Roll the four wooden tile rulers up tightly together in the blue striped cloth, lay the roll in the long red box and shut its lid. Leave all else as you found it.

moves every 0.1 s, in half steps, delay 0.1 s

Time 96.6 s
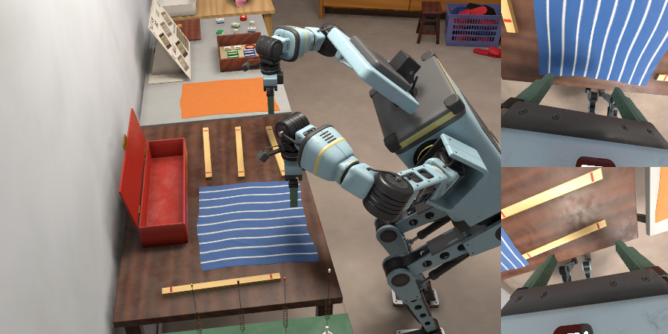C536 R505753691500600500502500600110e561716741 L516755569500600500503500600110e571720517

hold
R501494499e493514501 L500492500e492514500
R501478499e482532501 L501476501e482530501
R500460500e478534493 L501462499e474530505
R500450500501500501500e478522485 L500452500e475520512
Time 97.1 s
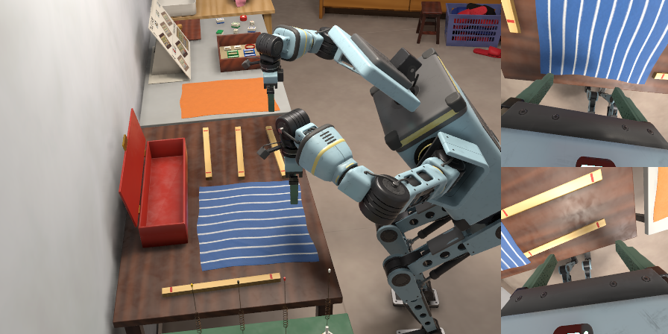C536 R505748691500600500502500600110e558720740 L517750569499600500503500600110e567724518

R501452501e488500484 L500452500e484498512
R499460501e498480489 L500460500e494478508
R499470501e503470494 L499470501e503468503
R499488499499500499500
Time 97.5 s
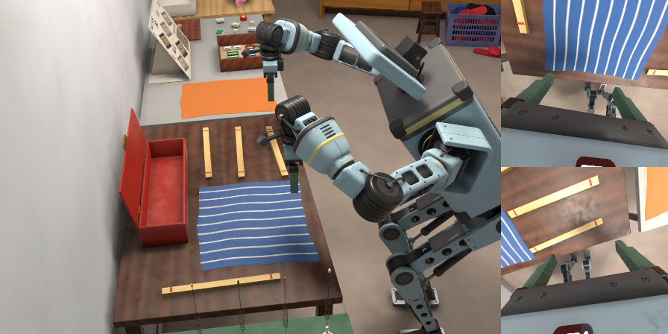C536 R505739691499600501502499600110e557717738 L517741569499600500503500600110e566721520

Re500496500 L499500499e500496500
hold
hold
R501500501
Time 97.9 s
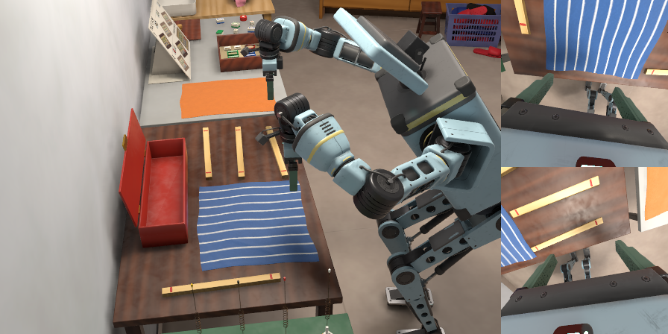C536 R505739691500600500502500600110e557717738 L516741569500600500503500600110e566721520

hold
B506504504
B517511511
B530519520
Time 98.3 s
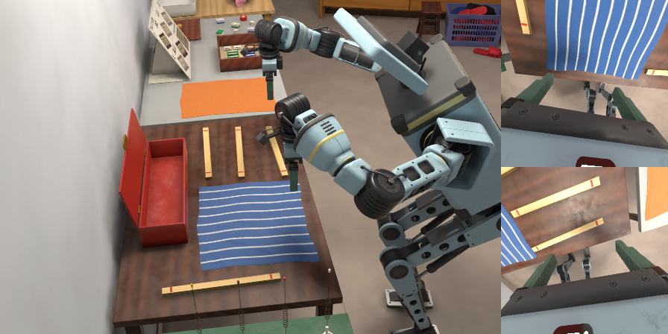C536 R502739688500600500501500600110e552717735 L515740566499600500502500600110e564721517

B540525527
B547530532
B549532533
L500500500 B548531532
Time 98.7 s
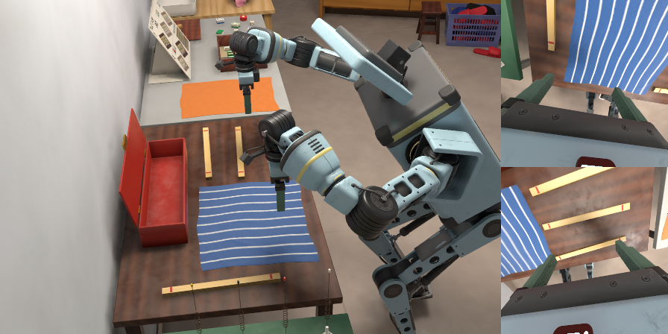C536 R478739662500600500492500600110e525717714 L502741541499600500493500600110e556721498

B543528529
B535522524
B524515517
B510506508
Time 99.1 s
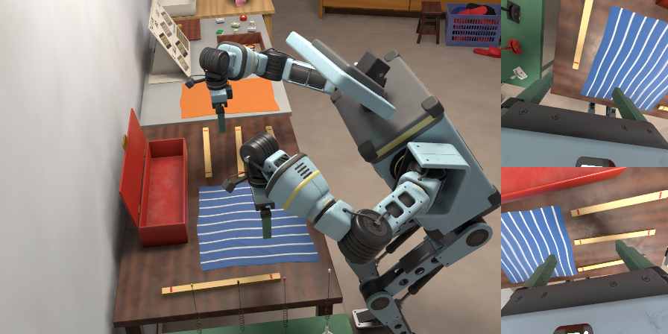C536 R461739638501600500484500599110e504717695 L493742521500600501485499599110e551721481

hold
hold
hold
hold
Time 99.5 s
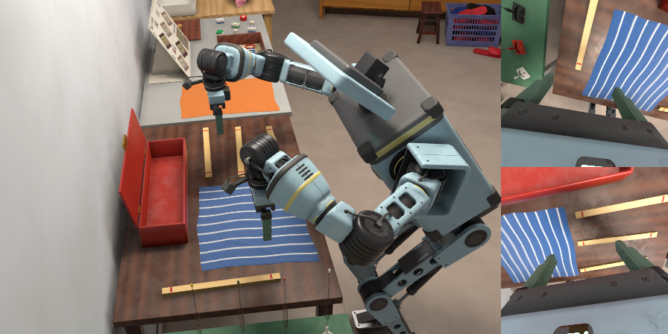C536 R461739639500600500484500599110e504717694 L494741521499600500485500599110e551721481

hold
hold
hold
hold
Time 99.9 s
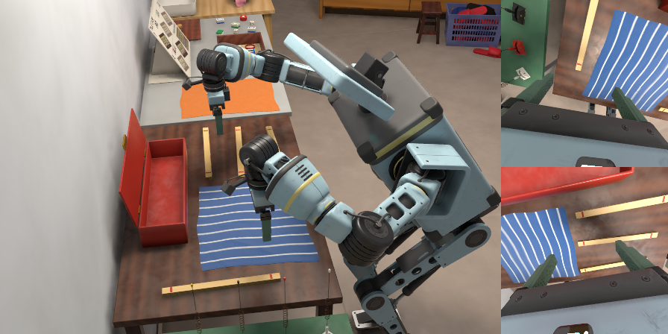C536 R461739639500600500484500599110e503717694 L494741521499600500485500599110e551721481

R503506506500492500460 L487514495500500500460e499498501
R505514512500484500460e506500519 L475530493500500500460e497492503
R508522520500476500460e513496532 L459546488500502500460e494486505
R512524525500468500460e516496537 L447558484500502500460e494482508
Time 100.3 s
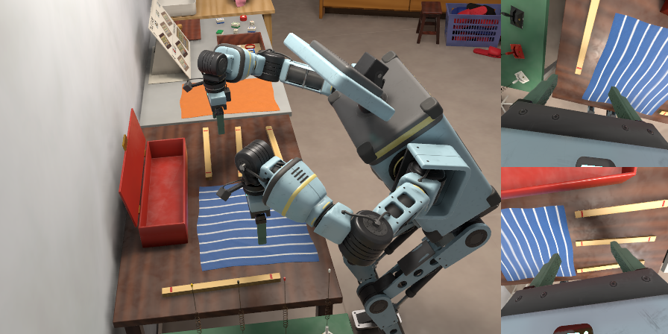C536 R462742641500600500474500596079e505717698 L489747519500600500486500599082e551719482

R512528527500466500469e515498540 L440566482500502500466e484500515
R512530527500464500500e517498539 L437570482e469518520
R512530527500464500500e517494536 L437572482
R513530529500462500500e520498539 L437572482
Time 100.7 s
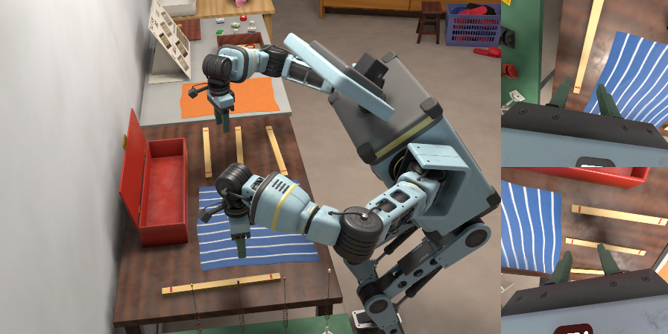C536 R465748647500600500449500586048e508716706 L476762515500600500487500599048e545721486

R513530529500462500500e518498535 L441568484500502500500
R512530530500464500500e516506532 L448564485
R513530529500464500500e514512530 L466554490
R513530529500464500500 L485540495
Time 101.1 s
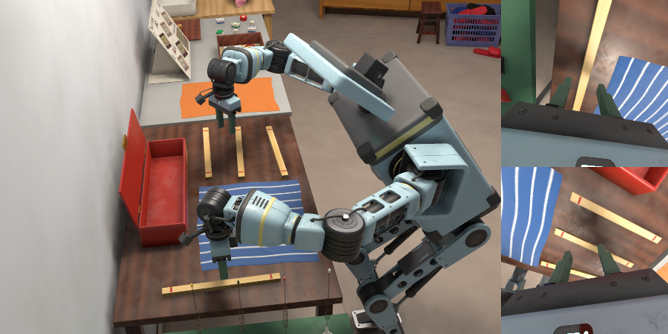C536 R467755653500600500427500568048e512717714 L465775512501600500487500599048e539727491

R513530529500464500500 L497522500
R513530529500464500500
R513530529500464500500
R512530527500464500500
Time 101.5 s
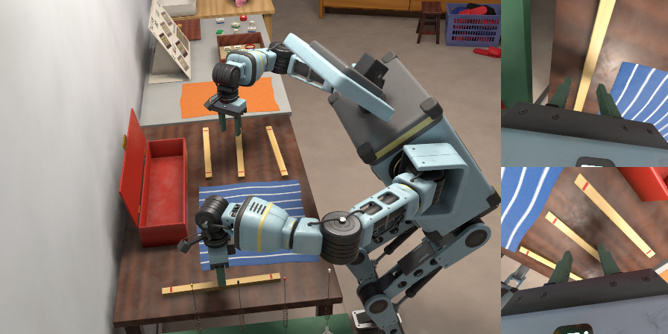C536 R470761659500600500411500546048e515722720 L465778512500600500487500599048e539729491

R512530527500464500500
R513530529501464499500
R513530529500464500500
R512530527500464500500
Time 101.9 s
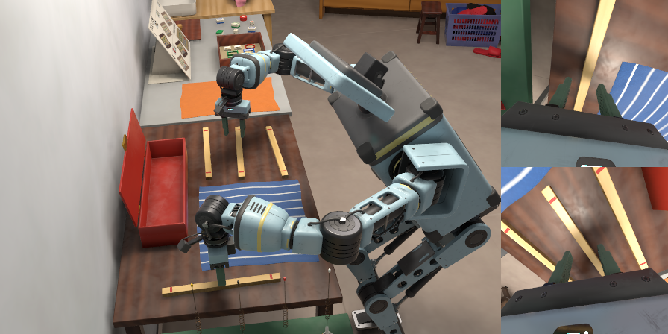C536 R473768665500600500402500521048e519726726 L465778512500600500487500599048e539729491

R510524523500466500500
R508520517500468500500e512502513
R505516514500476500500
R505516512500486500500
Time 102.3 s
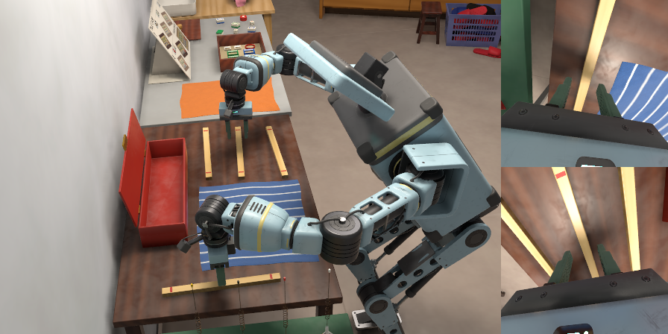C536 R475772670500600500400500497048e523727730 L465778512500600500487500599048e539728491

R504526510
R504534507500498500500
R503524503
hold
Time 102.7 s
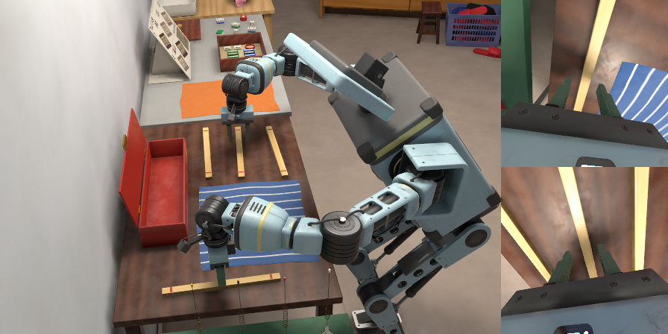C536 R475778671500600500400500494048e524730731 L465778512500600500487500599048e539729491

R499500501
hold
R500498503 L499502501
R500492511 L498518504
R498484527 L500536506
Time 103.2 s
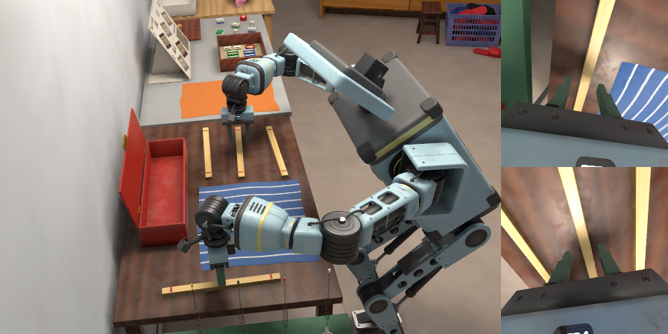C536 R475777672500600500400500495048e524730732 L464779512500600500487500599048e538729491

R497486552 L500540503
R496490575 L500534500
R495494589 L500520500
R495494589
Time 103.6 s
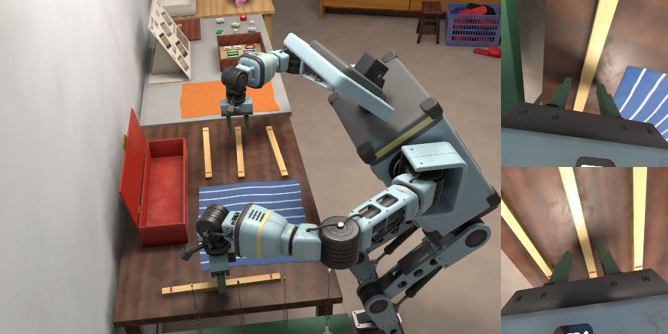C536 R474775687500600500400500495048e532730738 L464786513500600500487500599048e538733491

R496498575
R496504558
R497516535e515498511 L500500500
R499522517
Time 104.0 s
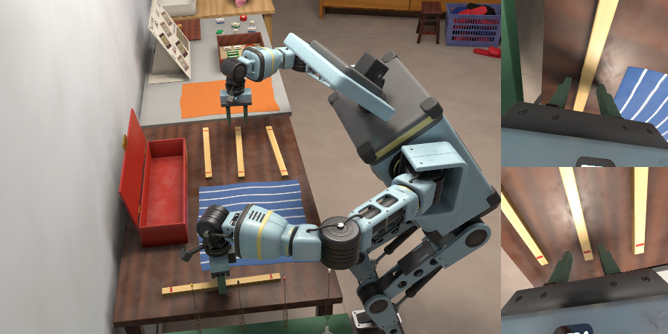C536 R473776700500600500400500495048e538731742 L464786513500600500487500599048e538733491

R498516504
hold
R500500500
hold
hold
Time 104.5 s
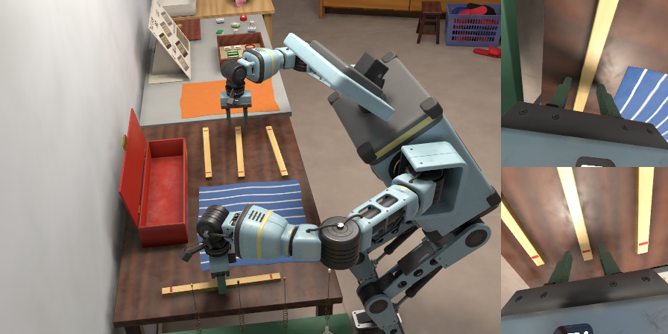C536 R473778700500600500400500495048e538731742 L464786513500600500487500599048e538733491

hold
L500502500
L500506500
L500510500
L500512500
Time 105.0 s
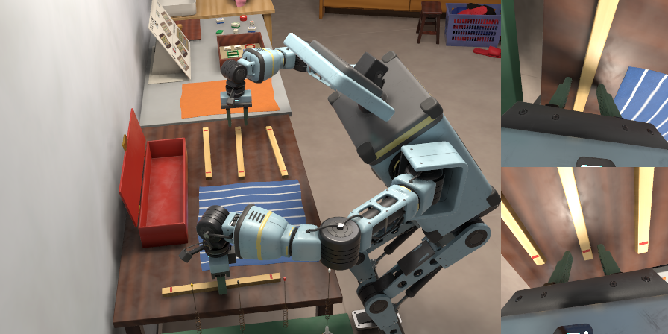C536 R473778700500600500400500495048e538731742 L464788513500600500487500599048e538733491

L500512500
L500510500
L500510500
L500512500
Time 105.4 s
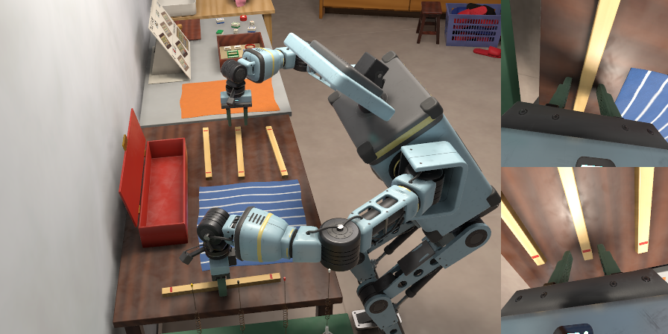C536 R474778700500600500400500495048e538731742 L464789513500600500487500599048e539734491

hold
hold
R497496514 L500504500
R497492532 L500498500500500500460
R496496558 L500498500500500500460
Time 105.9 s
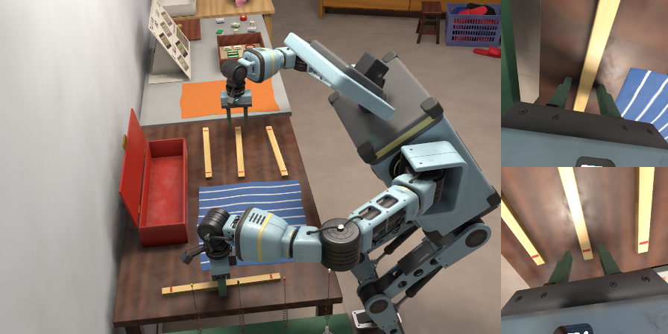C536 R473777702500600500400500495048e539731743 L464789513500600500487500599048e539734491

R496504578 L500498500500500500460
R497510585 L500498500500500500472
R497516579
R496530558
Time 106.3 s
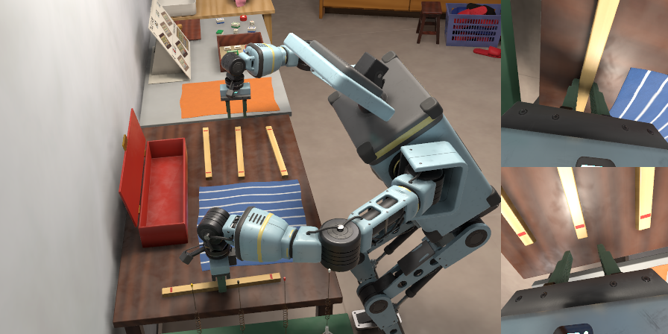C536 R472778719500600500400500495048e545733746 L464789513500600500487500599021e539734491

R497542532
R499544514
R498534504
R500518500
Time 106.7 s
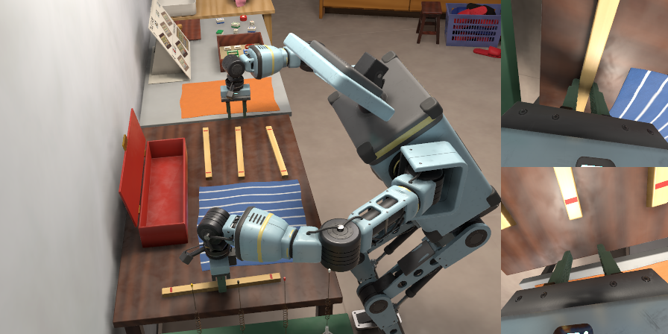C536 R472787725500600500400500495048e546734747 L464789513500600500487500599021e539734491

R500506500500498500500
hold
R500500500500500500460
R501500499500500500460
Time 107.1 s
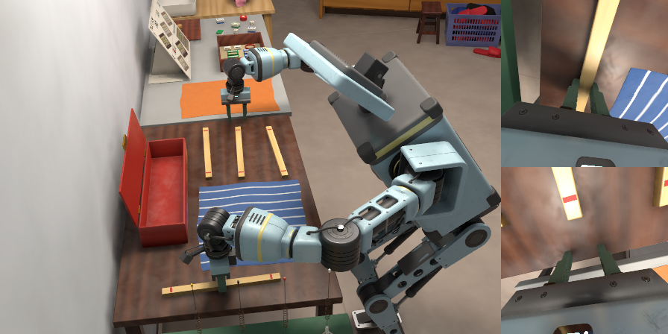C536 R472788725500600500400500494047e546735747 L464789513500600500487500599021e539734491

R501498499500500500460
hold
R500500500
hold
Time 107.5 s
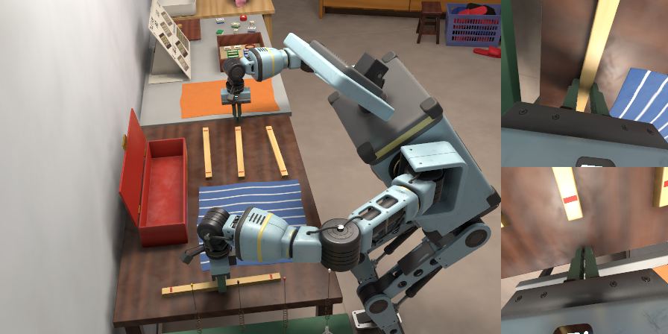C536 R472788725500600500400500494000e546735747 L464789513500600500487500599021e539734491

hold
hold
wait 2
R500480500
R499460499
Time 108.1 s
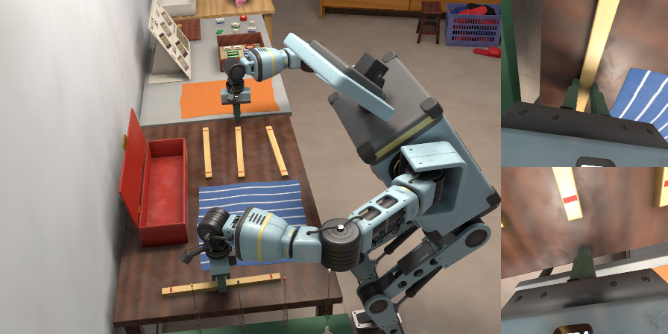C536 R472787725500600500400500494000e546734747 L464789513500600500487500599021e539734491

R500448489
R501448475
R502464449e485484492 Le500498500
R504482425500500500540
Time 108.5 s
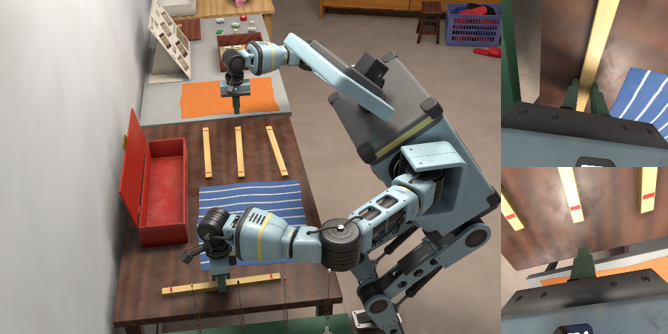C536 R472777719500600500400500494000e544732746 L464789513500600500487500599021e539734491

R505492408500500500540
R507498401500500500540
R507498398500500500528
R505496400
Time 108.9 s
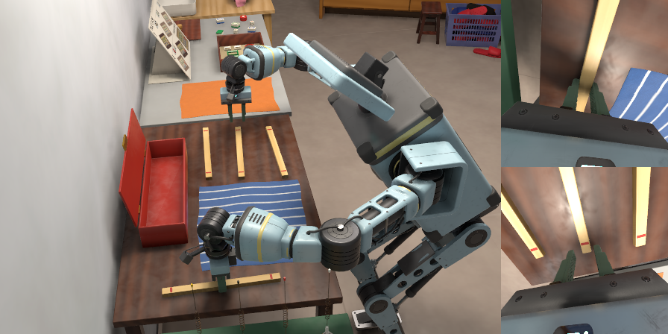C536 R474776699499600500400499494049e537731742 L464789513500600500487500599021e539734491

R505496400e453490467
R507498401499502499500e453486464
R505500411
R504504431
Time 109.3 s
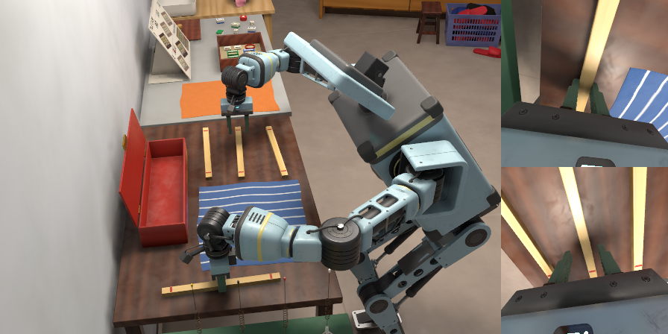C536 R475775678500600500400500495048e527729734 L464789513500600500487500599021e539733491

R503514456
R502522479
R500518494
hold
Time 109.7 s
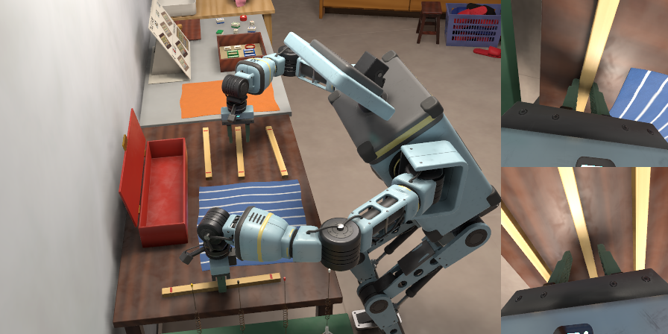C536 R475779671500600500400500495048e524730731 L464789513500600500487500599021e539733491

hold
hold
R498494515
R499490534
R498496559
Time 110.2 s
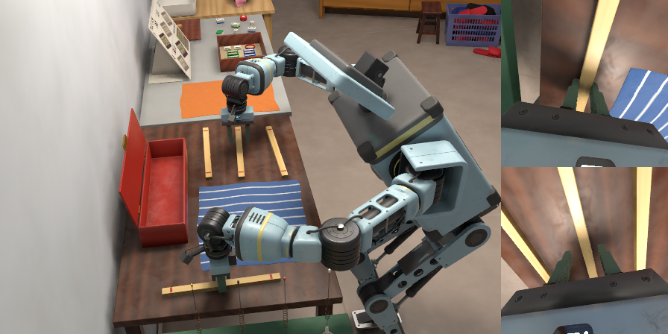C536 R475778674500600500400500495048e526730733 L464789513500600500487500599021e539733491

R496510575500498500500
R495530565
R497546541
R499546520 L500500500
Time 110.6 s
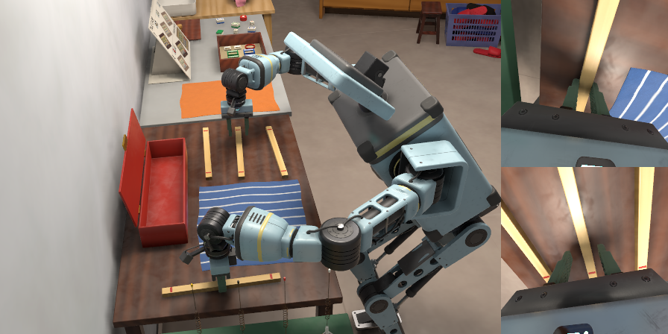C536 R474782687500600499400500494048e532733739 L464789513500600500487500599021e539733491

R501536507
R500520500
hold
hold
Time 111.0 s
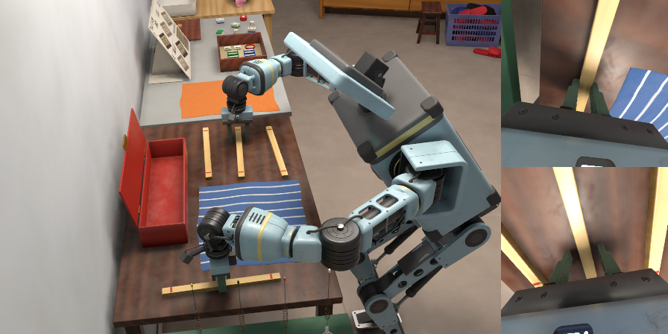C536 R474788689500600500400500494048e533735739 L464789513500600500487500599021e539733491

R500498500500500500460
R500498500500500500460
R500500500500500500460
R500500500500500500471
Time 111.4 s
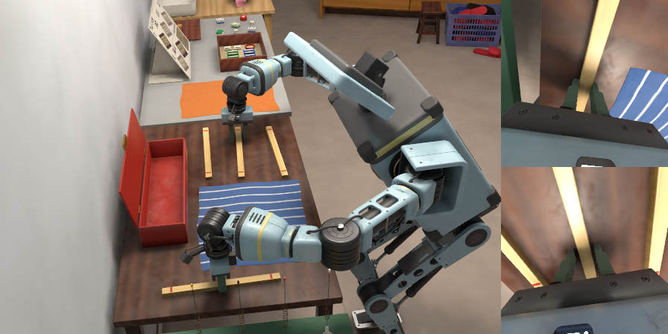C536 R474788689500600500400500494022e533734739 L464789513500600500487500599021e539733491

hold
hold
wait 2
R500480500e500486500
R500458497
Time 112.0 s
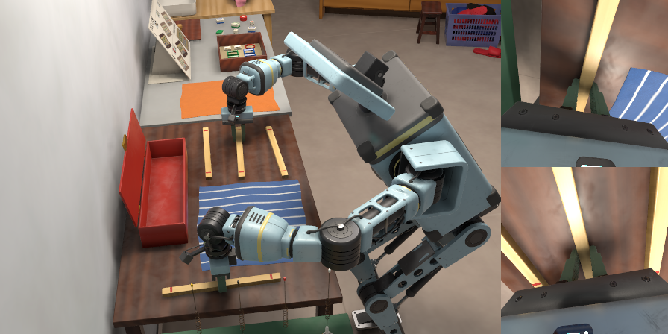C536 R474787689500600500400500494021e533733739 L464789513500600500487500599021e539733491

R499446482
R500450465
R500468438
R499486414
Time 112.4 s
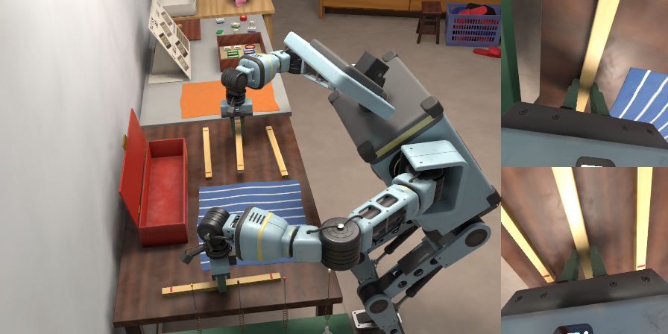C536 R474777681500600500400500494021e529730736 L464789513500600500487500599021e539733491

R498496398e444492448
R498496395e444490443
R498496395e446490438
R498496395e448490431
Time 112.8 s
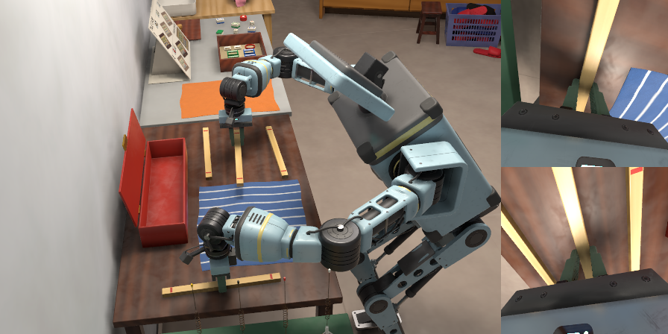C536 R474776659500600500400500494021e516728723 L464788513500600500487500599021e539734491

R500498394e448494423
R497496394e452490419
R498500395
R498496395
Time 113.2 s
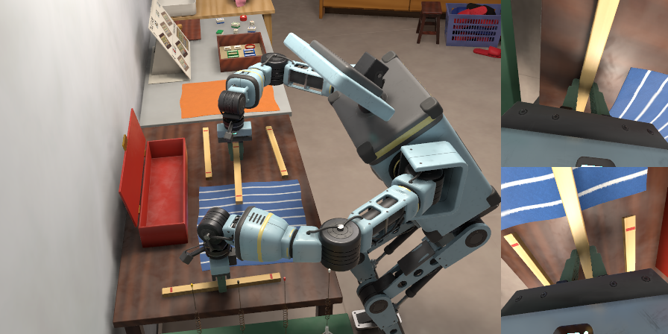C536 R474776636500600500400500494021e506727706 L464789513500600500487500599021e539734491

R500496394
R498496395
R498498395e478488403
R498498395499498501500
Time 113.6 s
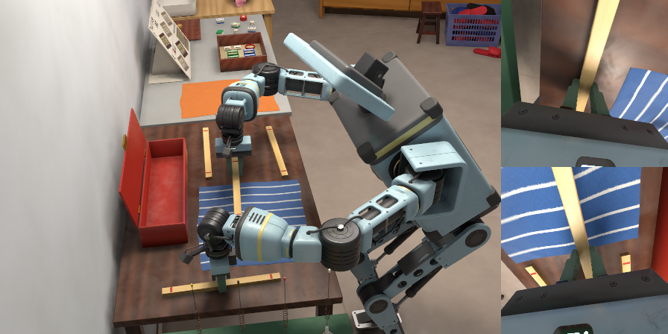C536 R473775613501600500400501494021e500726685 L464789513500600500487500599021e539734491

R498496395
R498498395 L500498500
R500496397 L500478500
R500498402 L501454501
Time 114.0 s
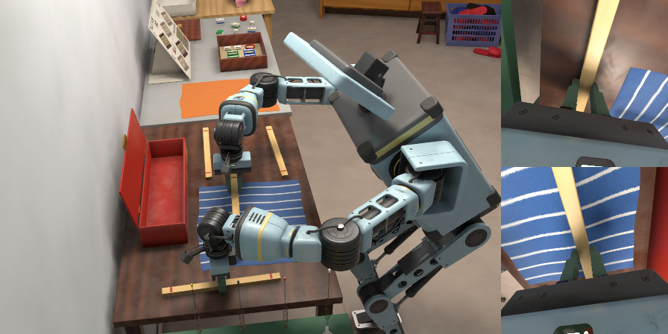C536 R473775590500600500400500493021e499726663 L464787513500600500487500599021e539733491

R499510425e512498421 L507442510
R499528449 L513444518499502499500
R497546476 L513462518499512499500
R499556493 L509484513500520500500
